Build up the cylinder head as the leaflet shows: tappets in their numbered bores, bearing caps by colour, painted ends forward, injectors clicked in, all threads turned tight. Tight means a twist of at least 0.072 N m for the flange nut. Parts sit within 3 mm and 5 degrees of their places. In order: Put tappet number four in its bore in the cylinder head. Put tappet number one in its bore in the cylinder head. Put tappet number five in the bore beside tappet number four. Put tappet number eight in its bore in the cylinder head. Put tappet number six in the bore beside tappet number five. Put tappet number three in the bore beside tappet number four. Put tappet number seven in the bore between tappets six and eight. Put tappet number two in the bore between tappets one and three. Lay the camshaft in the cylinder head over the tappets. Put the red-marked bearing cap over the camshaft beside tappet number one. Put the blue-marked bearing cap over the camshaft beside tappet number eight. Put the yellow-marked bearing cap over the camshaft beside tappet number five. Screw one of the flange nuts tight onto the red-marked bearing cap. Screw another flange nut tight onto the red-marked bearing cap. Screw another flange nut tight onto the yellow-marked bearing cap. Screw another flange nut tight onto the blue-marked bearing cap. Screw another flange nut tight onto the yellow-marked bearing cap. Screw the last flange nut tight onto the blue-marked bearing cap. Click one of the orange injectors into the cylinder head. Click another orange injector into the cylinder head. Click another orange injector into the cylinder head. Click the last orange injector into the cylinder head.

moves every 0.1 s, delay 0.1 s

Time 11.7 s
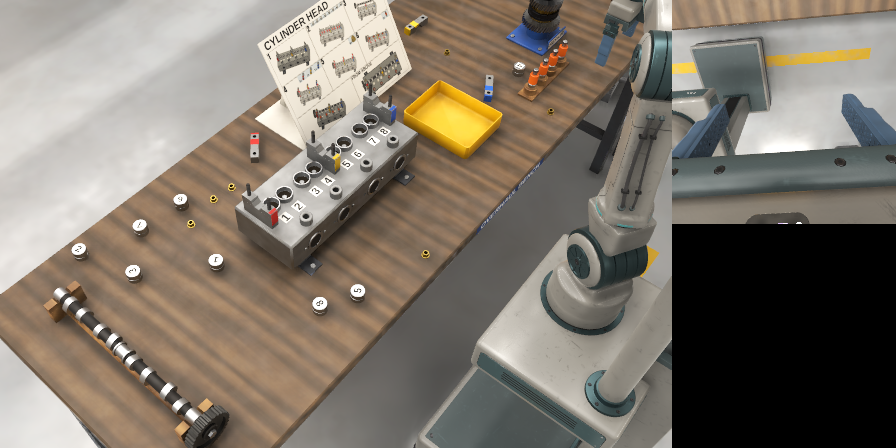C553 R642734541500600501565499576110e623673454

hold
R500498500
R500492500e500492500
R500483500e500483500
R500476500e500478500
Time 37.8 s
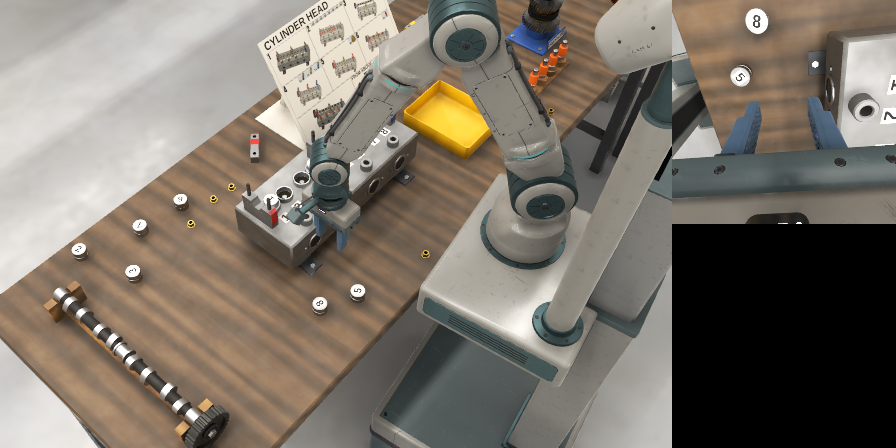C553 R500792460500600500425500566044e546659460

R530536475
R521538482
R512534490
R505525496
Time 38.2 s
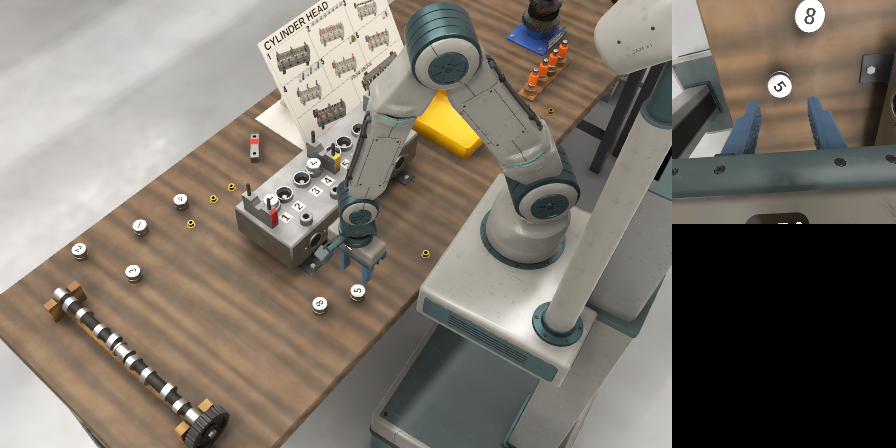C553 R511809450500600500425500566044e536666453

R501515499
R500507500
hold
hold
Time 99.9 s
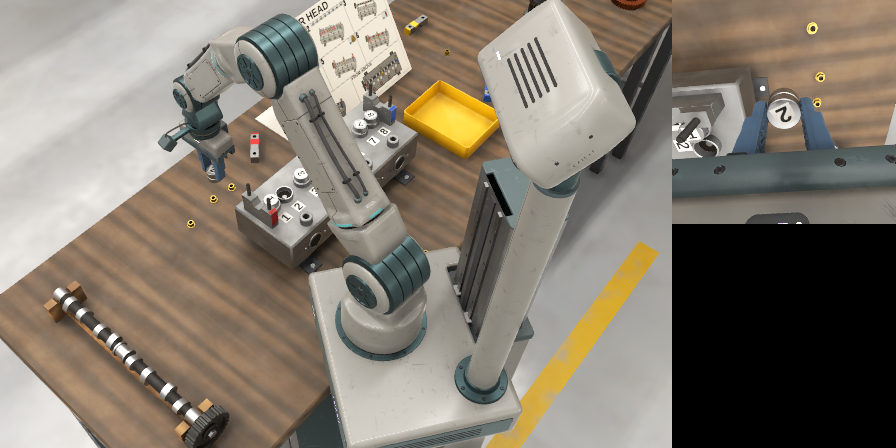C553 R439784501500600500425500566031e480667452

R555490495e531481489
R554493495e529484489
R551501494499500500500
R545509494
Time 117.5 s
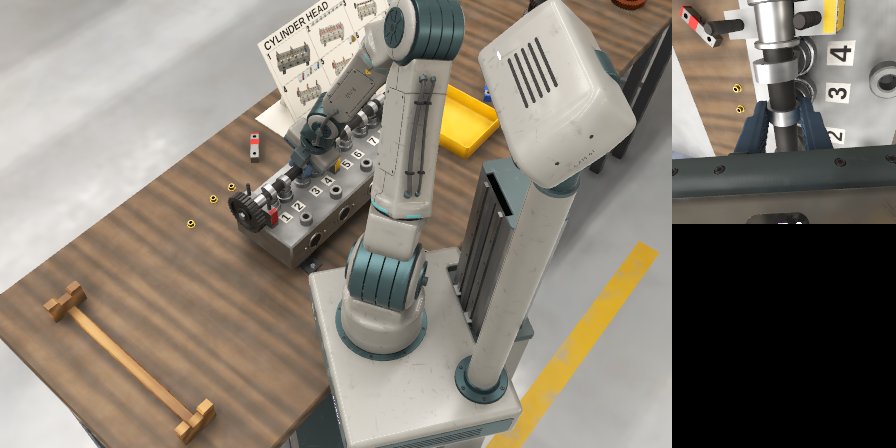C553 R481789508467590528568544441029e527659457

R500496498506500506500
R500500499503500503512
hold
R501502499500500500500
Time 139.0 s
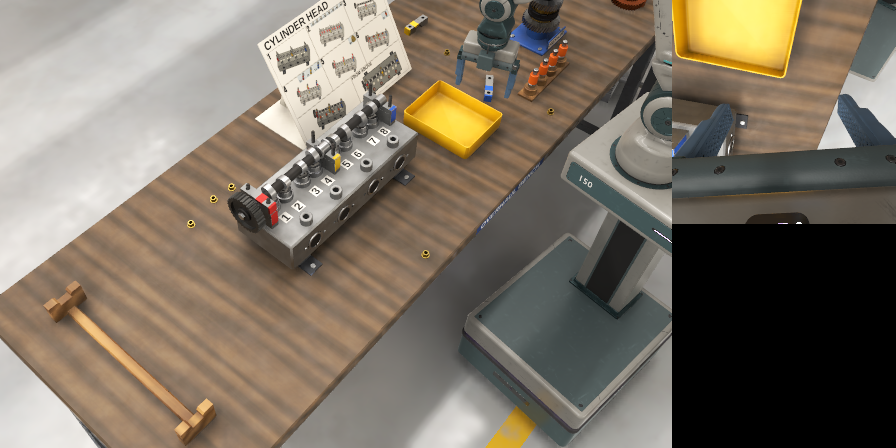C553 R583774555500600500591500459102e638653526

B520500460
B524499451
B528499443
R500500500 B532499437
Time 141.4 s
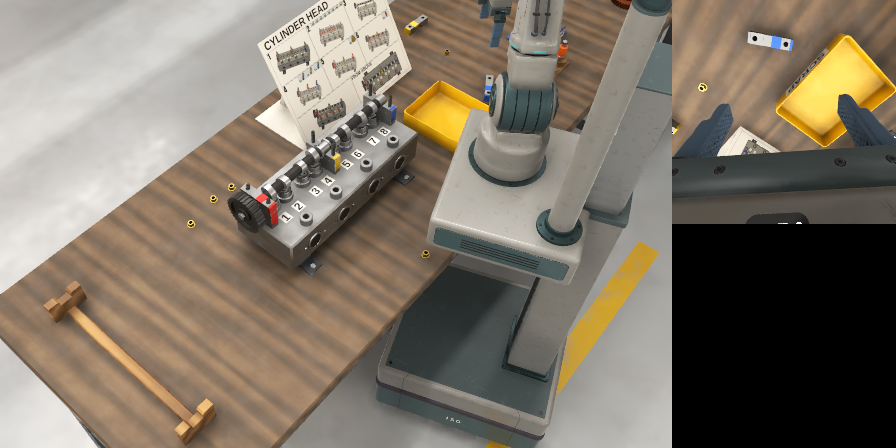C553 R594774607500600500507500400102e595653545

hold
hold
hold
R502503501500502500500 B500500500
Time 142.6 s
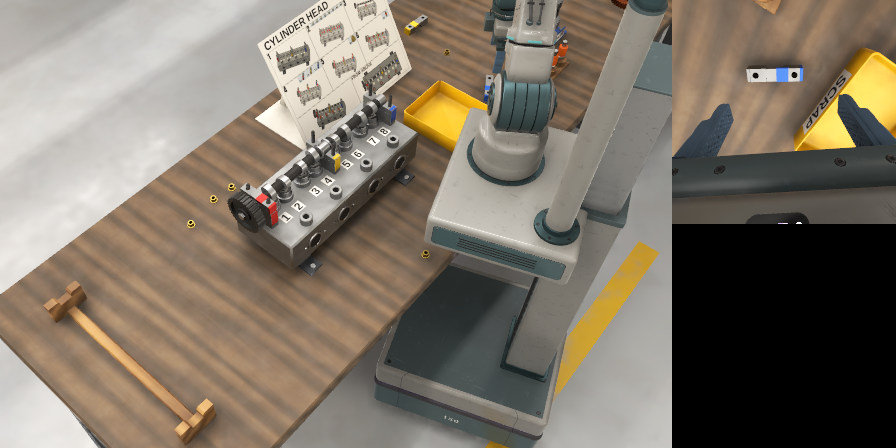C553 R605802610500600500486500401102e600668570

R511535503500507500500e510525526
R506524502e507517517
R502513500501502500500e503509509
R500505500e501503503
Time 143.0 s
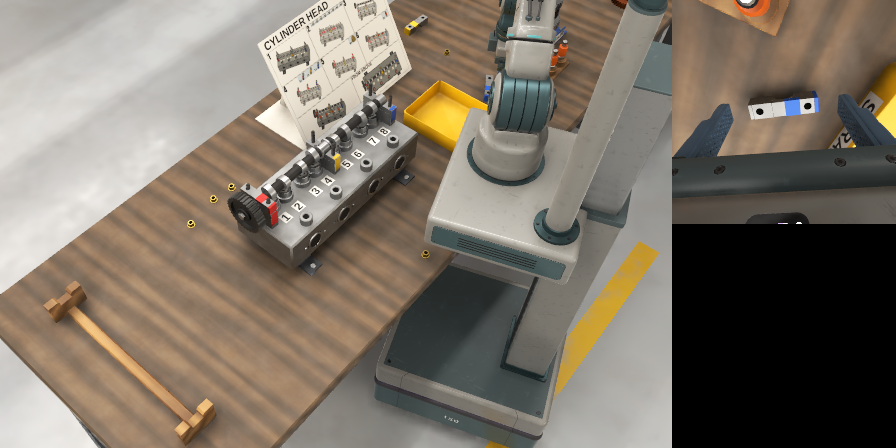C553 R609815611500600500478499402102e603675577

Re500501501
hold
hold
R494501501500499499500
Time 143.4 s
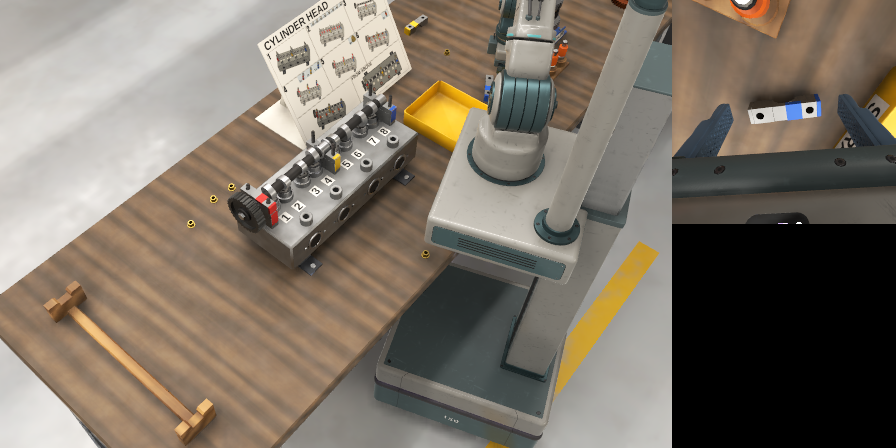C553 R609817611500600500478500403102e603676578

R490503502500498499500
R488508503500497500500
R490513503500497500500
R494518502
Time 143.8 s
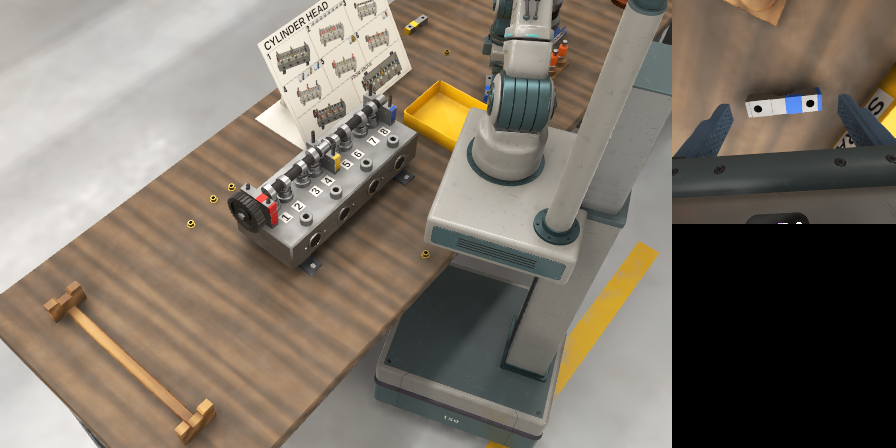C553 R605819612500600500481500402102e599679581

R497519501
R500515500
R500509500
R500504499
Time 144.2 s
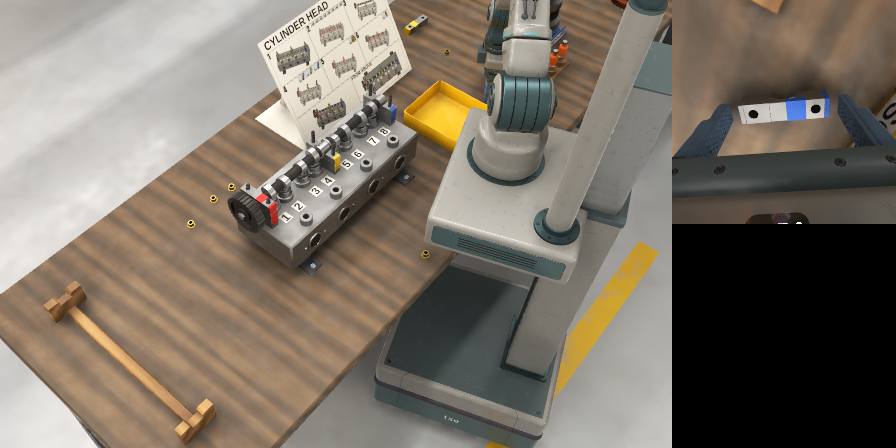C553 R604826613501600500481500402102e599684585

hold
R500500500
R500500500500500500471
hold
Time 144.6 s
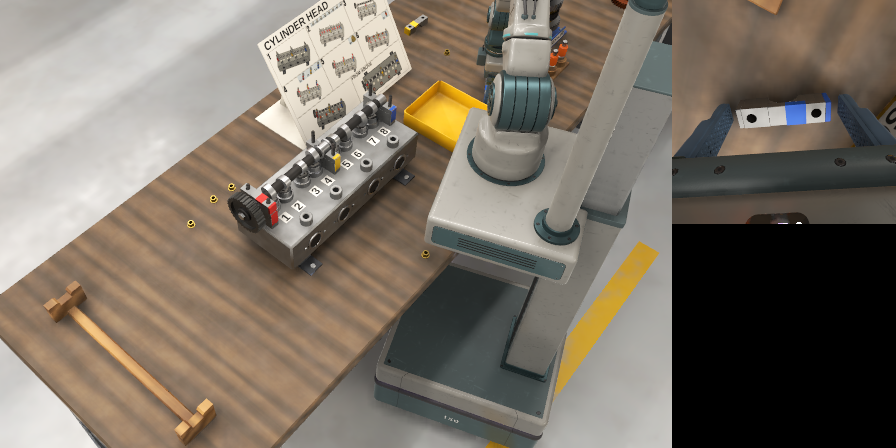C553 R604826613501600500482500402102e599684585

hold
R500500500
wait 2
R500493500
R499485499500499500500
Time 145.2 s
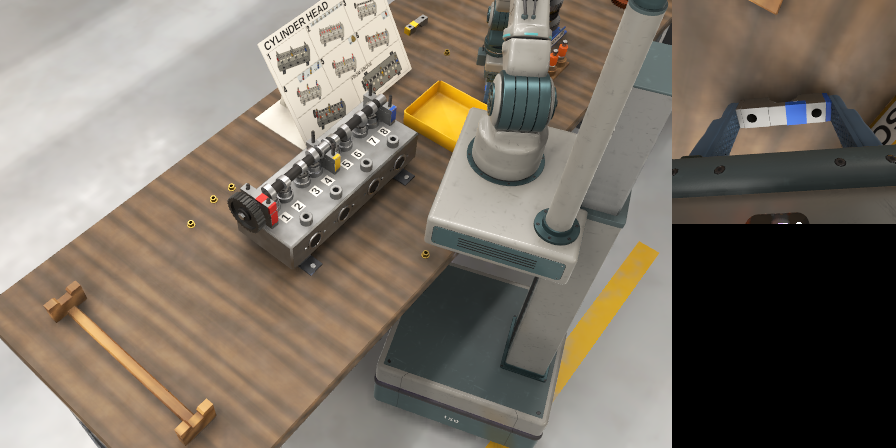C553 R604826613501600500482500402083e599683585

R495471497500496500500
R490460494500494500500e497470472
R482456488499491500500e493466466
R477457483499489500500
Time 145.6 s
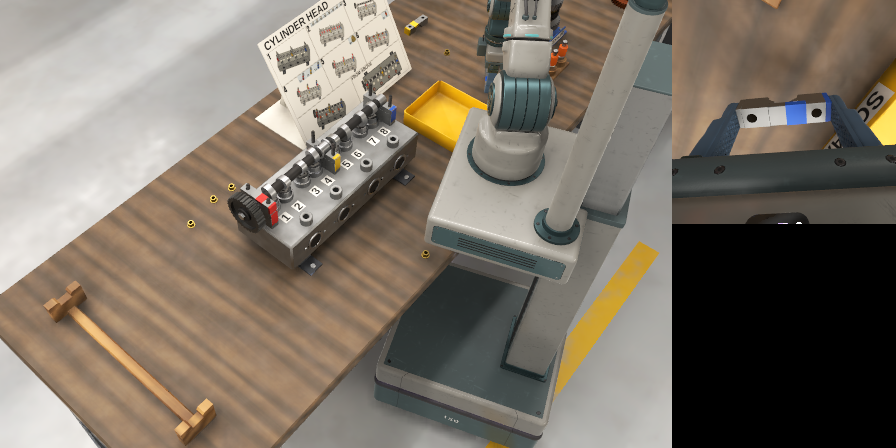C553 R601813611501600500488500401083e597672574

R470461480499488500500
R467464478500488500500
R464468476500488500500
R463471476500488500500
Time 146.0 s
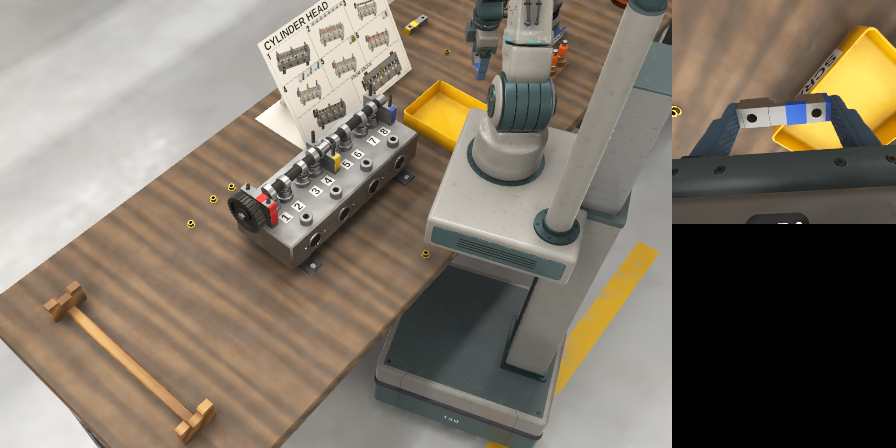C553 R590799604501600500503500400083e592662562

R461473475499487500500
R460475474499487500500
R460477474500487500500
R460478473500487501500
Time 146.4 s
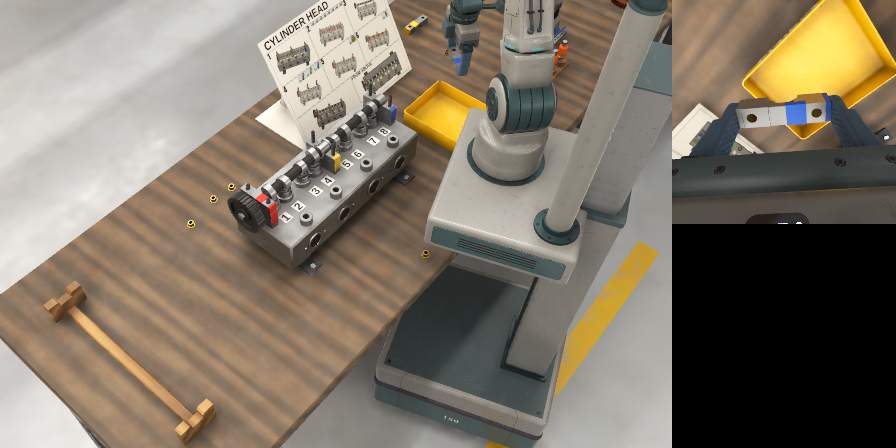C553 R573787593501600500522500402083e585654547

R459479473499486501500
R458481473499486500500
R457482473500486500500
R457483473500486500500
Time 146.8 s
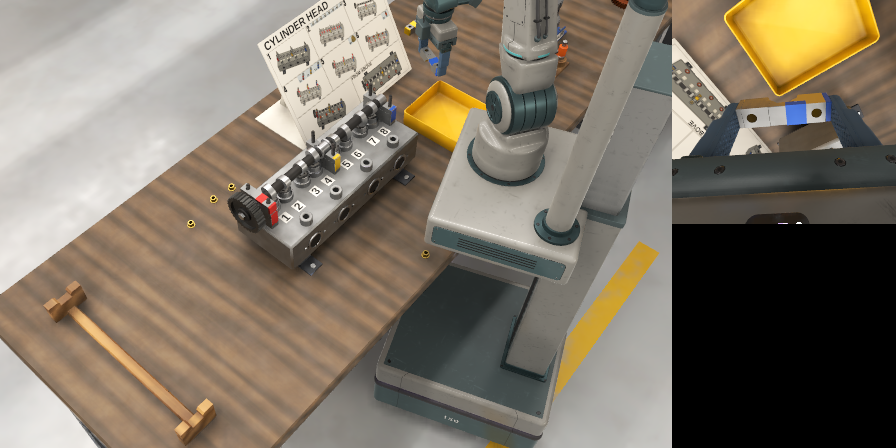C553 R555778582501600500541500409083e582650534

R458485472500486500500
R457486472500485501500
R457489473499484501500
R461493475499483500500
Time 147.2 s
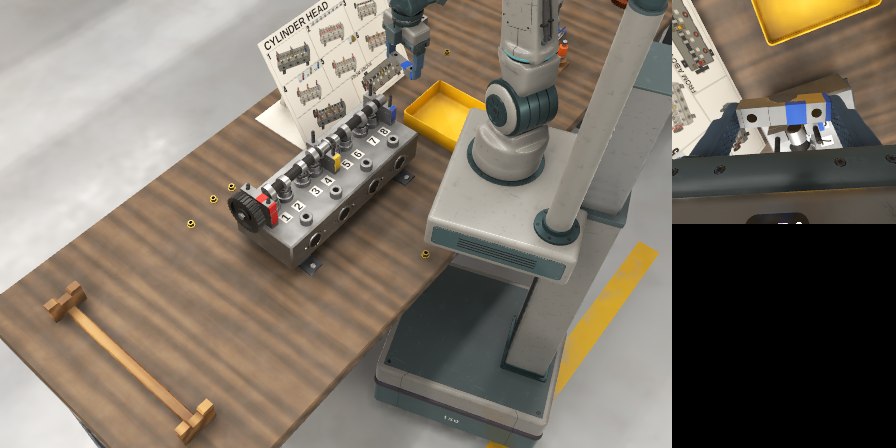C553 R535771569500600500562500421083e579649527

R475504484500488500500
R489513493500494501500e493504513
R498515499
R501512501
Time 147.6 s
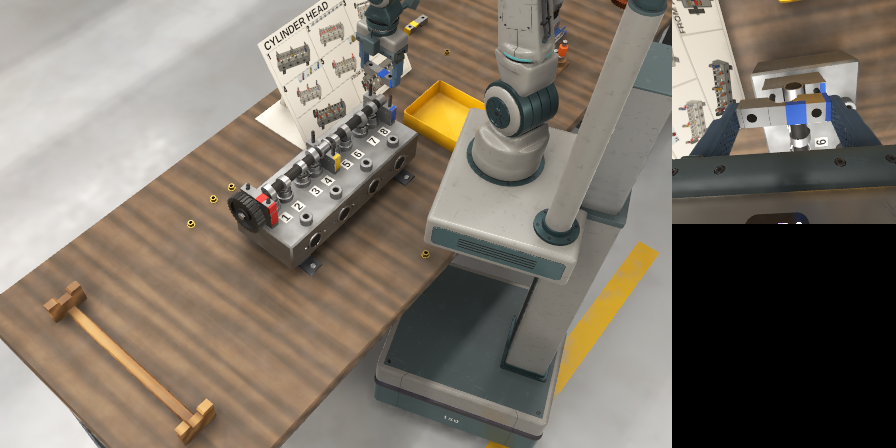C553 R525773563500600500572500431083e576650531

R500506500500500500500
R500502500
hold
R501500500
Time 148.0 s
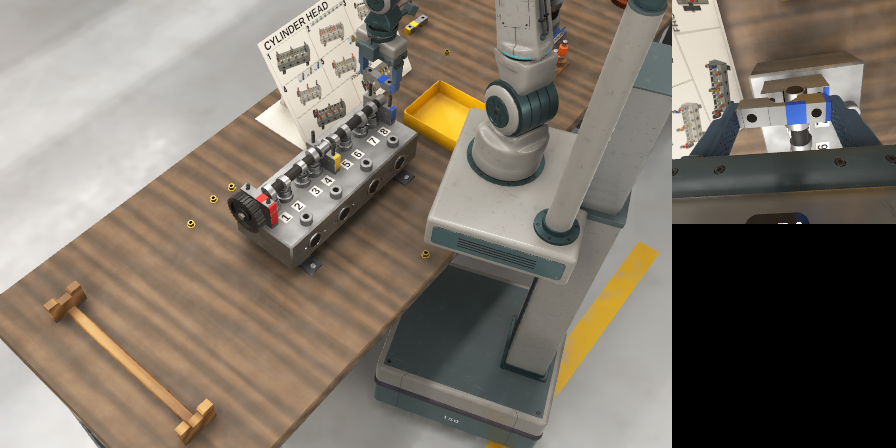C553 R525776563500600500572500431083e575651532

hold
R501499498500499500500
R501500496
R501500494500498500500
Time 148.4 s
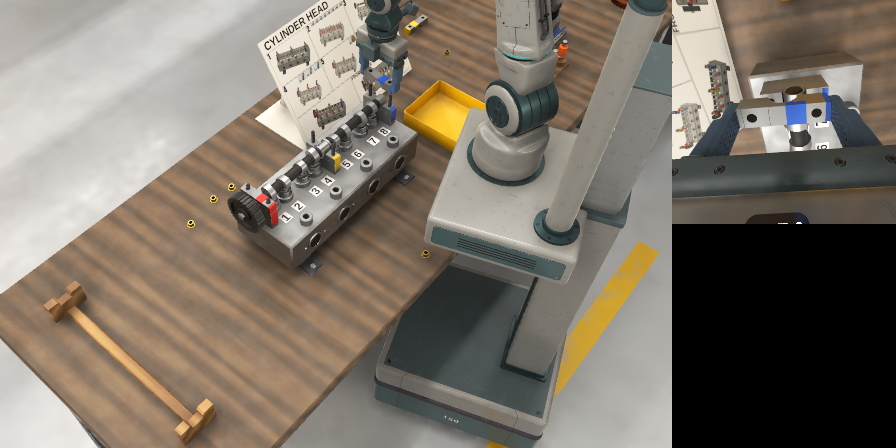C553 R526776563500600500573500432083e575651531

R500500494
R500500494500499500500
R501500494500499500500
R501500494500498500500
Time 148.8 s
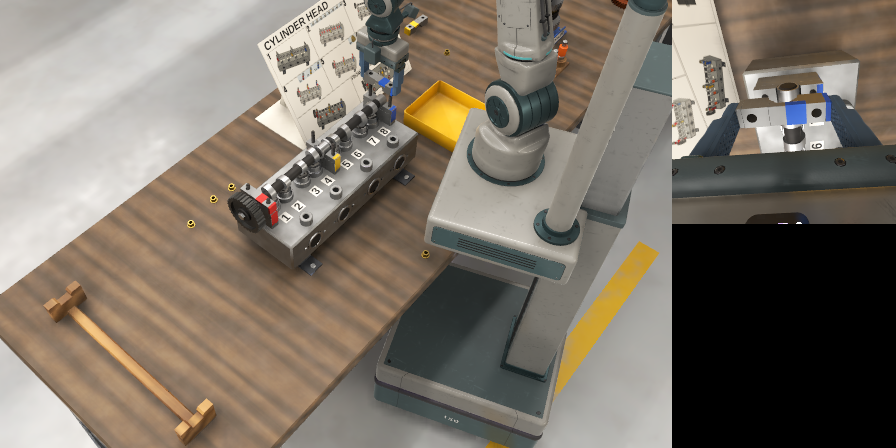C553 R526776560500600500574500433083e575650531

hold
R500501499
R500503500
R500504500
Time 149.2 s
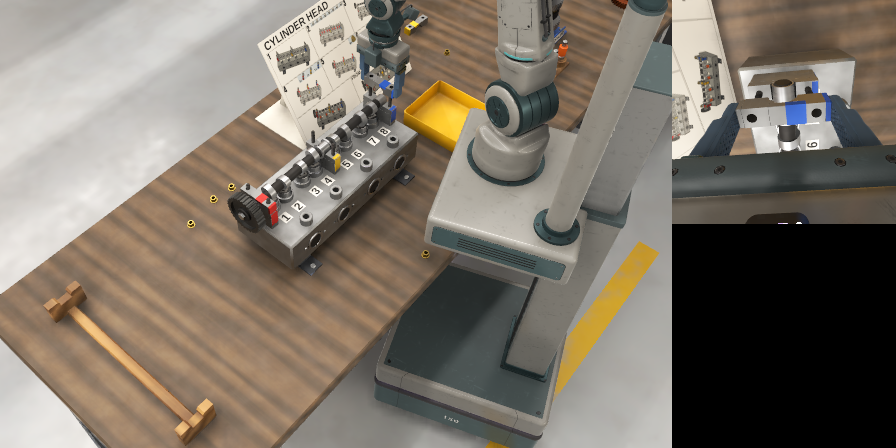C553 R526776559500600500575500434083e575650530

R500505500
R500506500
R500506500
R500506500
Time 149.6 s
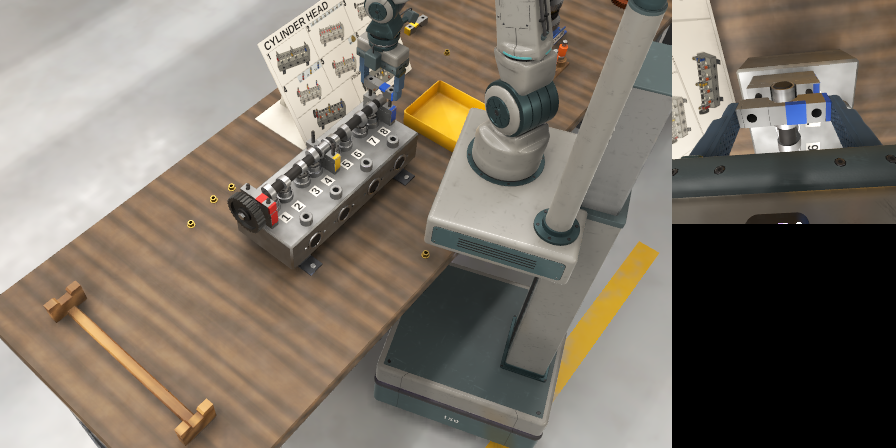C553 R526778559500600500575500434083e574651531

R500505500
R501505500
R501505500
R500506500
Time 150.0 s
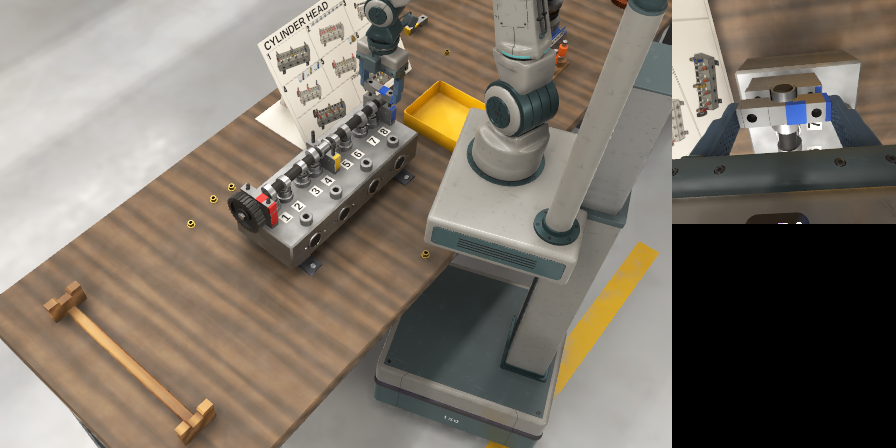C553 R526781559500600500575500434083e572652534

R499506500
R500506500
R500505500
R500505500
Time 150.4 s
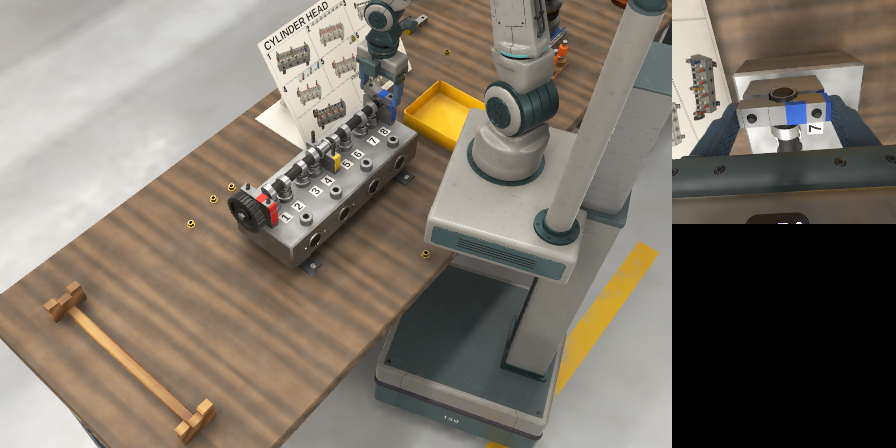C553 R526784559500600500575500434083e571653536

R500505500
R500506500
R500504500
hold
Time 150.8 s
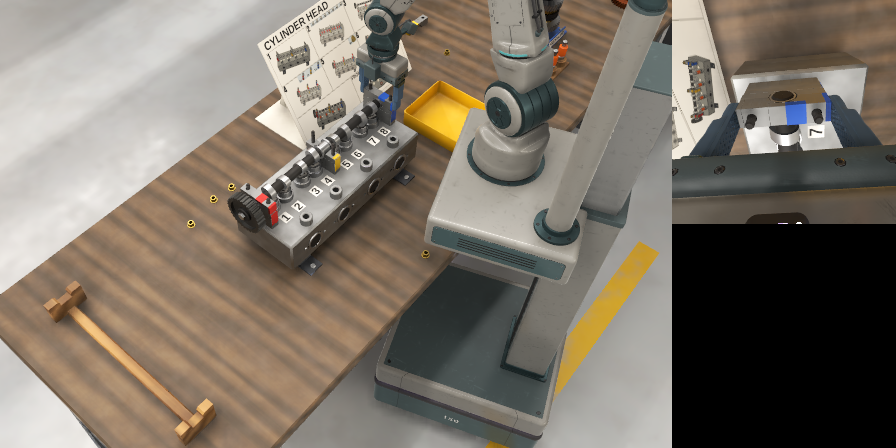C553 R526785559500600500575500434083e570653537

hold
R500500500
hold
hold
hold
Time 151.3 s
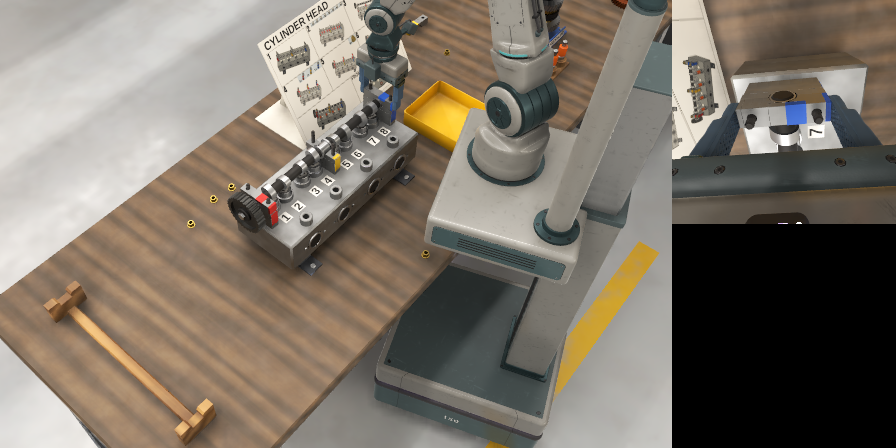C553 R526785559500600500575500434083e570653536

hold
hold
R500500500500500500513
hold
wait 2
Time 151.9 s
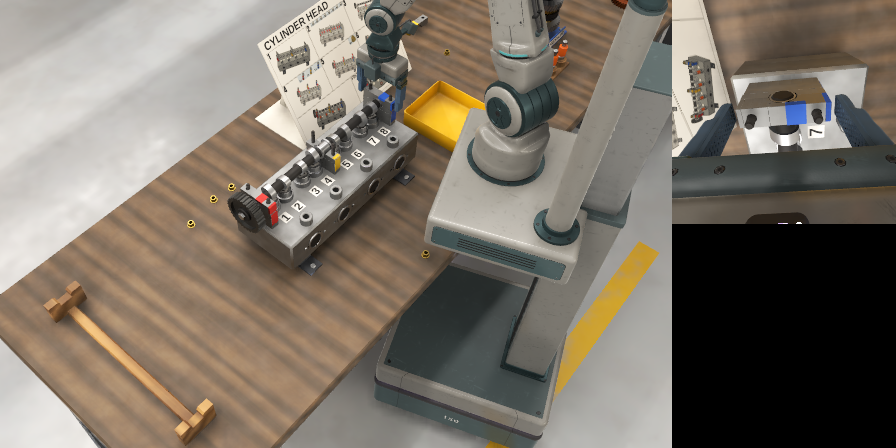C553 R526785559500600500575500434096e570653536

R500497500
R500490500
R502483503500498500500
R507478507500494500500
R514479516499489500500
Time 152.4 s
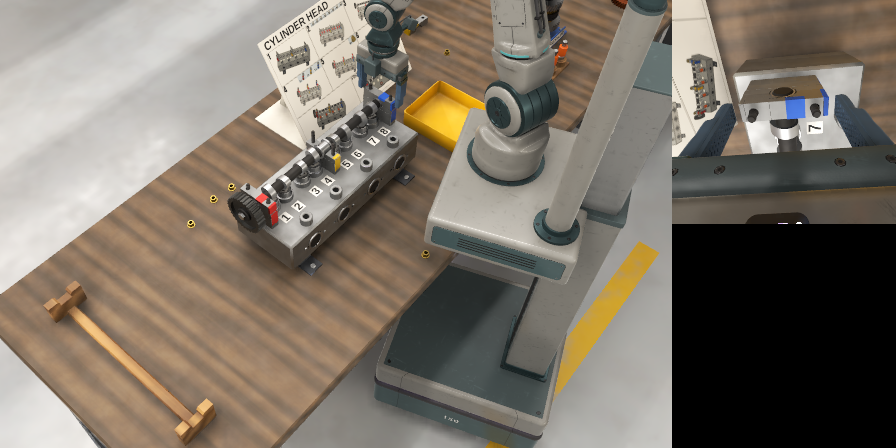C553 R527780559500600500577500436096e574651532

R525486528499485500500
R533494538500482500503
R535497542500482500500
R534498542500483499500
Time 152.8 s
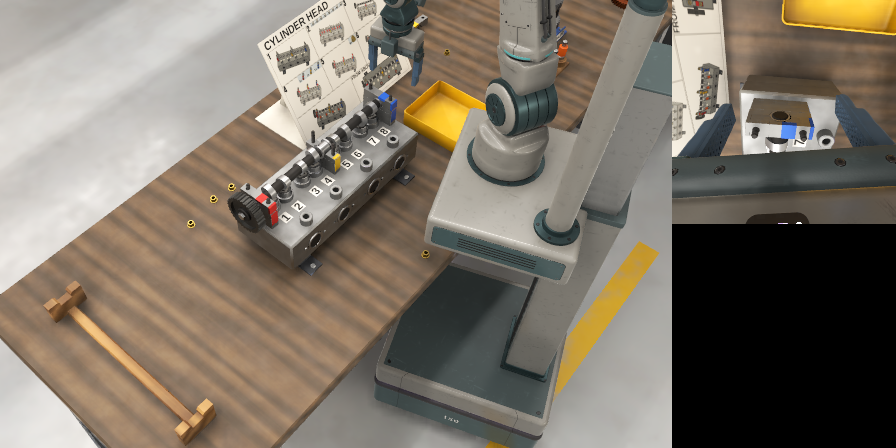C553 R536775570500600500587500451099e579650531

R533499542500484499500
R531501544500484500503
R529502546500484500500e512507526
R527502547500483500500
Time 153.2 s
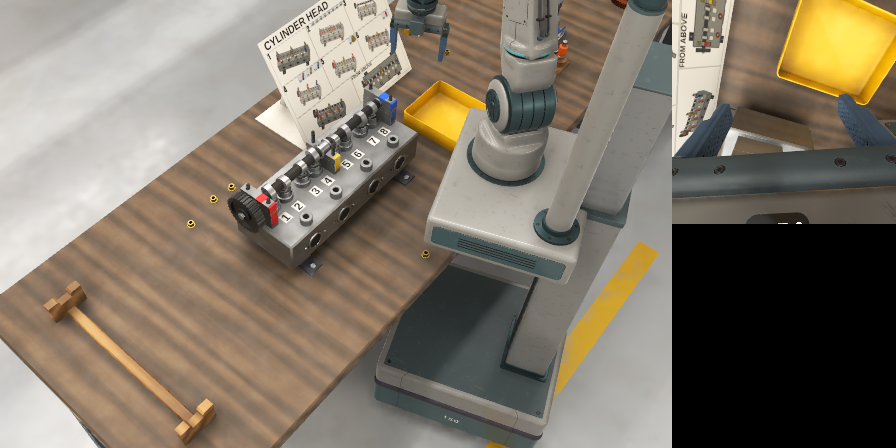C553 R550775588500600500596500474102e583651538

R524503548500483500500
R520504550500484500500
R516506551500484500500
R513508552501484500500
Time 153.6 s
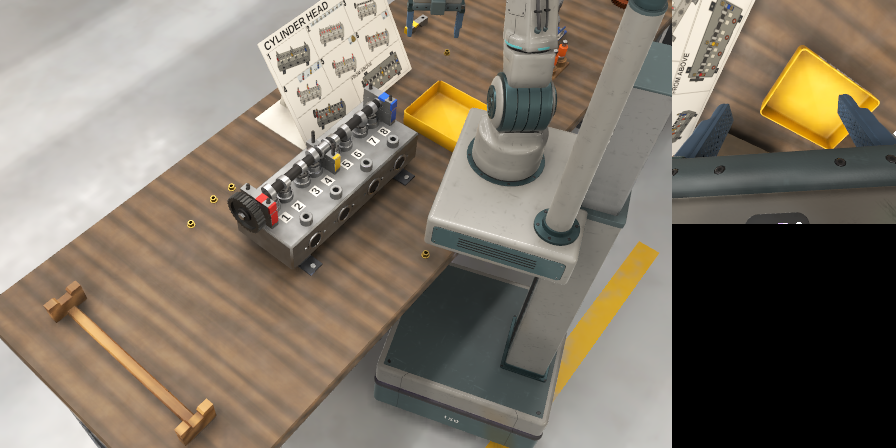C553 R562776611500600499600500501102e589658555

R510509553501484500500
R506510553500484500500e509526538
R503511553500484500500e508529539
R500513552501485500500e505532538
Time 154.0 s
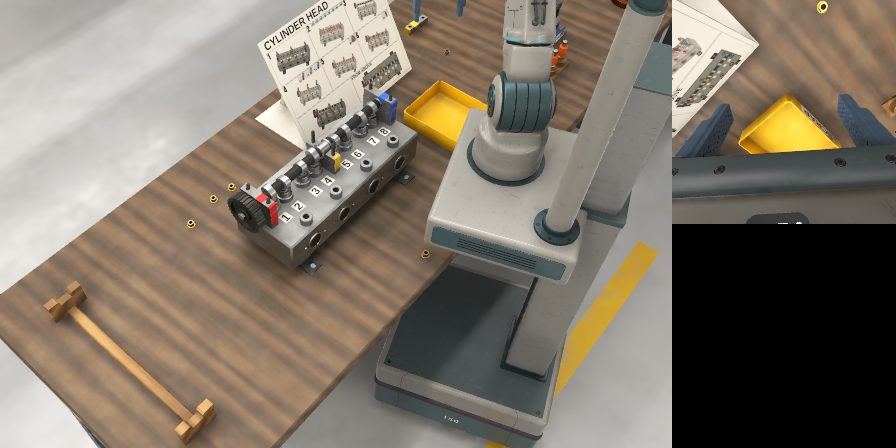C553 R566780633500600499597500524102e593669571

R497515552501485500500
R495519551501485500500
R493521550501485500500
R492525547500486501500
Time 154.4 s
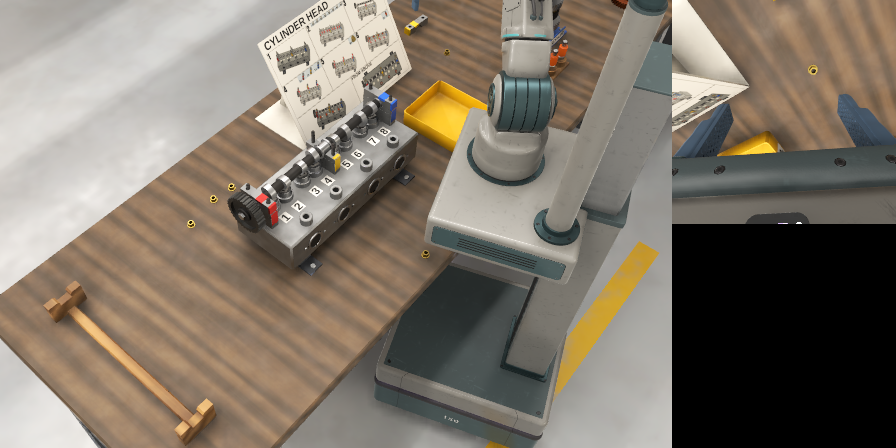C553 R565786652501600499590500543102e593681583

R491529545500486501500
R492534541501486500500
R492539534501487500500
R493541524501489500500
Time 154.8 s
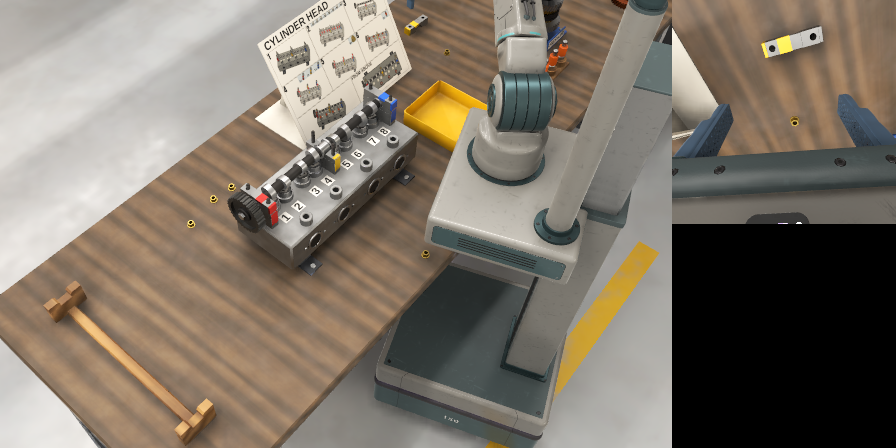C553 R562800673500600499578500563102e589708599

R496538515501492500500
R498530507501495500500
R499520502
R499511500500499500500
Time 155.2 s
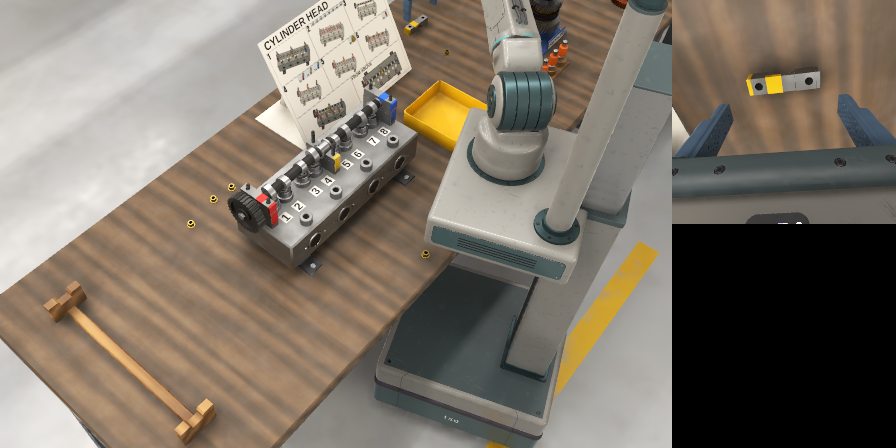C553 R561814678500600499571500570102e587719602

R499504500
R500501500
hold
hold
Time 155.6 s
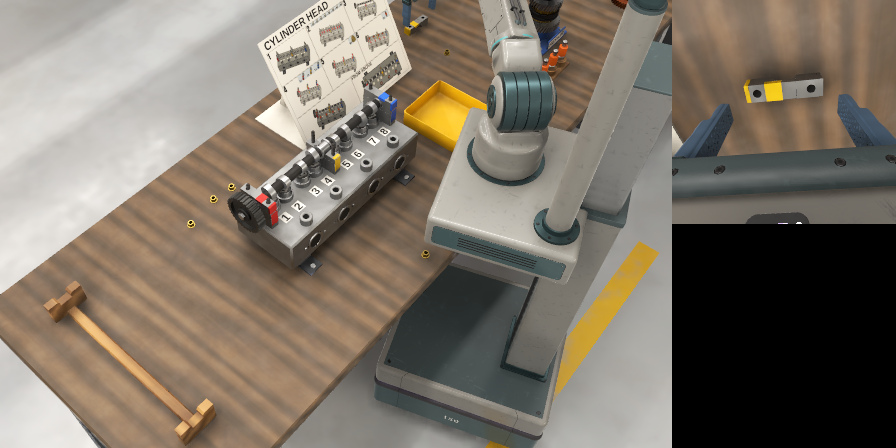C553 R561817679501600499571500571102e586722603

R498500502
R497503503501499500500
R497510503
R498516502500499500500
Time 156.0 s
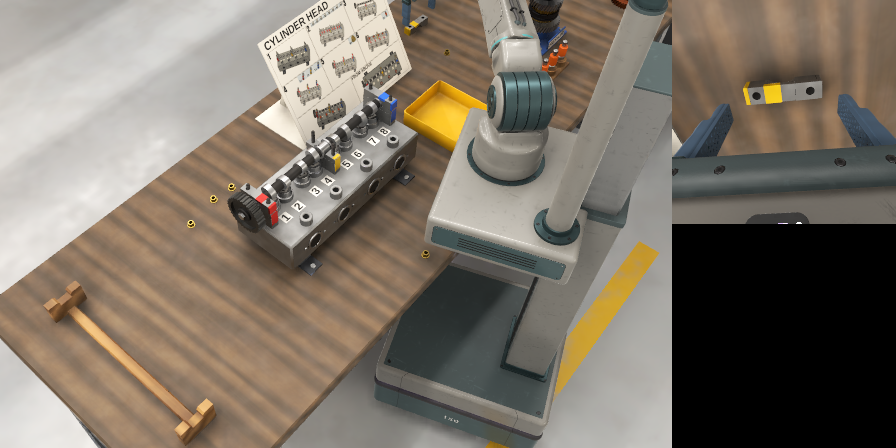C553 R560818679500600500570500571102e585724603

R498518502
R499518501
R499513500
R500508499
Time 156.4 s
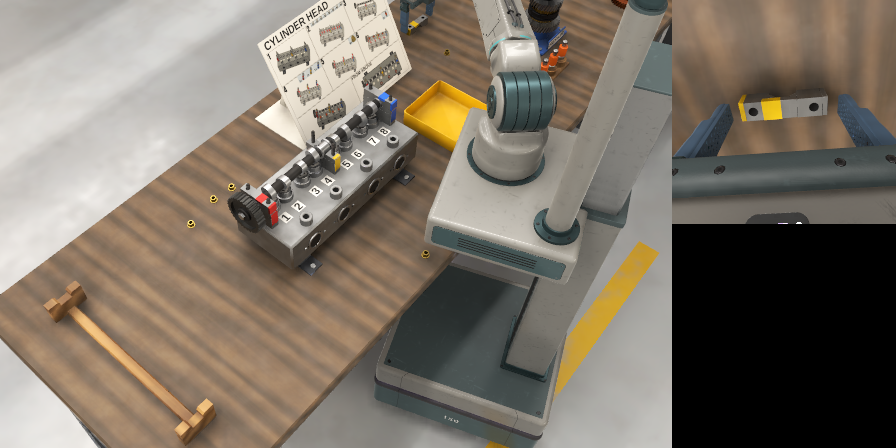C553 R560824680501600500570500572102e584729604

R500503500
hold
hold
R500500500500500500471
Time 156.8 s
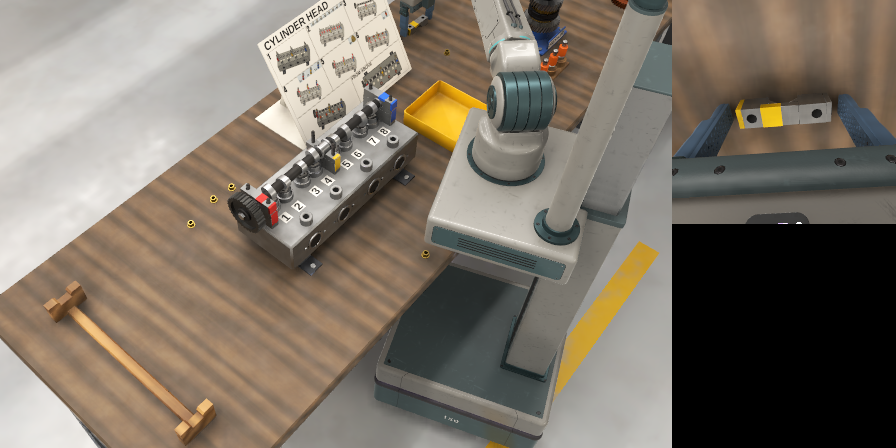C553 R560827680501600500570500572102e584730604

hold
hold
hold
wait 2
R500492500
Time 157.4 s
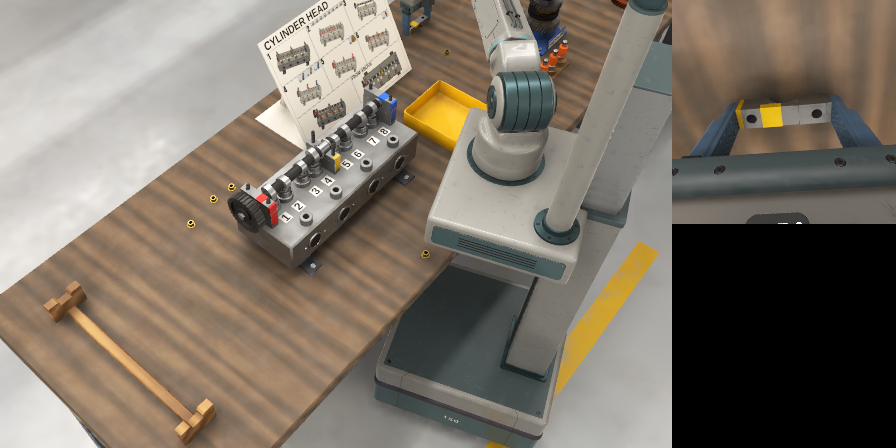C553 R560827680501600500570500572083e584731604

R500482500
R500466500e507478497
R500454499500499500500
R500446496500496500500
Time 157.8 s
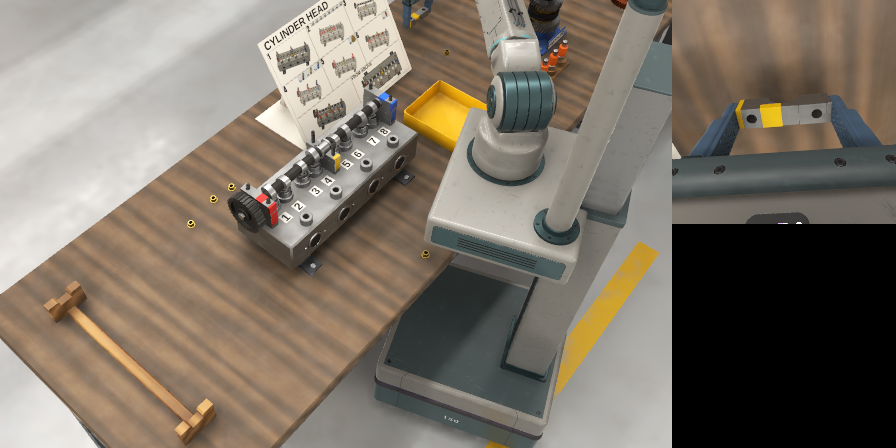C553 R560814680500600500569500572083e586722603

R500445489500494500500
R499448479500491500500
R499452471499490500500
R498458463499489500500
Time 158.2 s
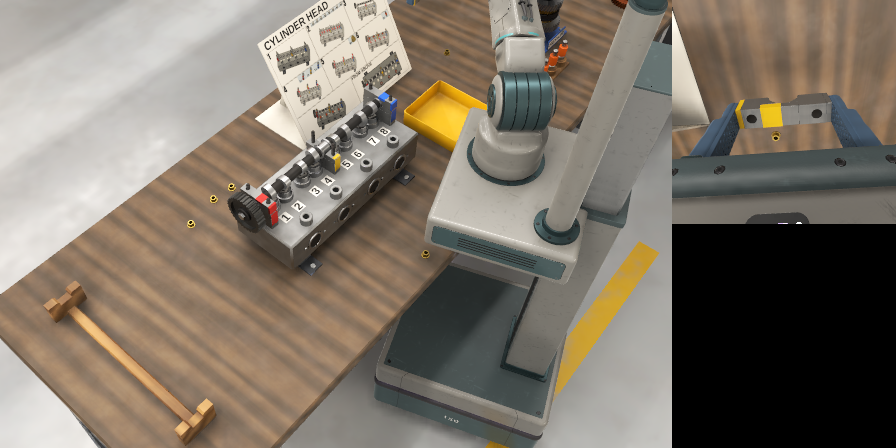C553 R559792672500600500560499580083e590701596

R498463457499488500500
R498468452500487500500
R497473449500487500500e513457467
R496478447499487500500
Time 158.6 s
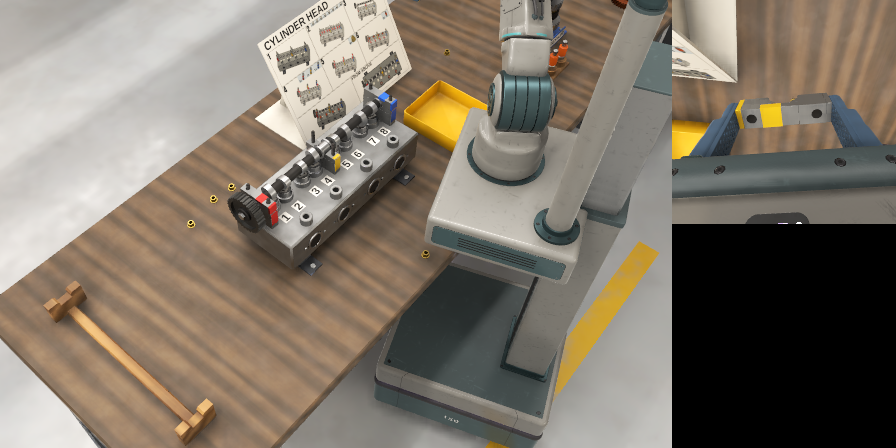C553 R558780656500600501547499588083e593685586

R495481447499487500500
R494483446499487500500
R493486445499487500500
R491488444499487500500
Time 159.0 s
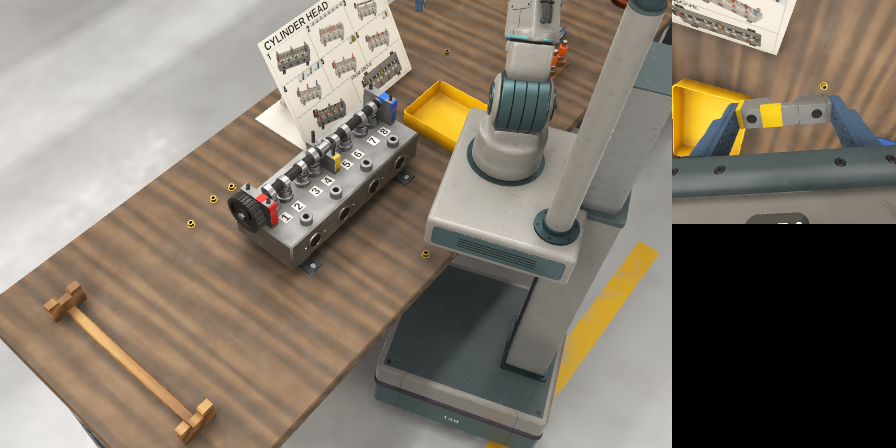C553 R555771630500600501527499596083e597666567

R489490445499487500500e501476466
R487491445499487500500
R486493446499486500500
R483494446500486500500
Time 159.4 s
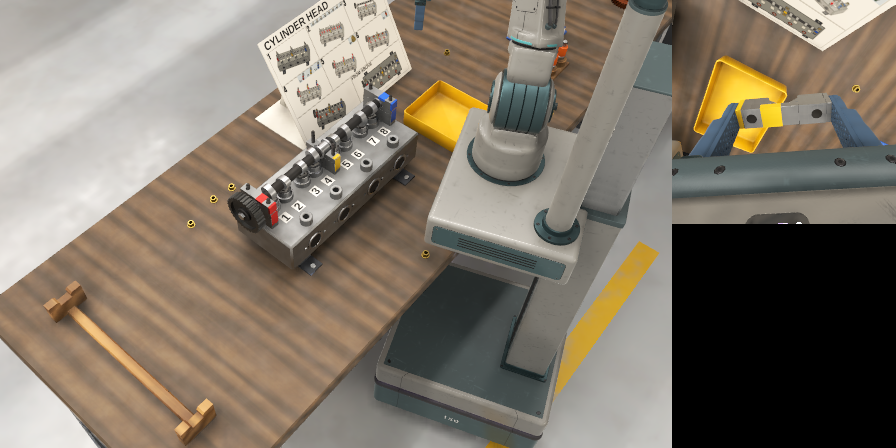C553 R551768610500600500511500599083e596659556

R481495446500487500500
R480497447499487500500
R478498448499487500500
R475499450499487501500e491493476
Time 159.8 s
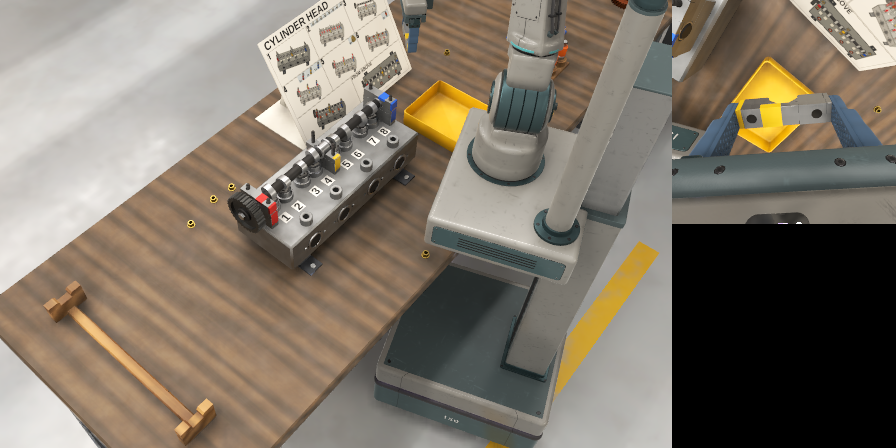C553 R541766585501600500489500599083e590651539

R473499450499487500500e492495480
R472500451499487500500e491496485
R470501452500486500500e490498490
R468502454500486501500
